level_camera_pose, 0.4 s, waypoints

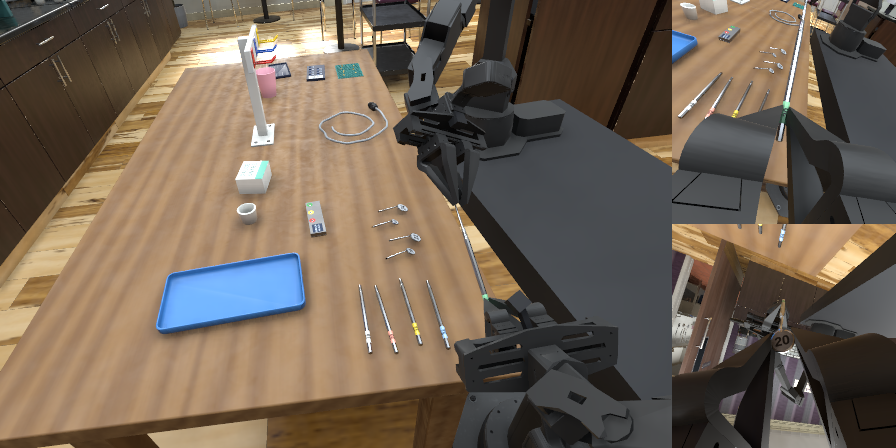R 141 317 420, 13 49 -86, 80 46 39, 17. L 157 390 290, -11 43 89, 99 -2 14, 5. Camera 1315, -5 64 76, 100 7 0
R535579355513549414580546539017 L539597323489543589599498514005

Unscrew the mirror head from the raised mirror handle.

R537580356514549414529581551012 L540597323489543589599498514000
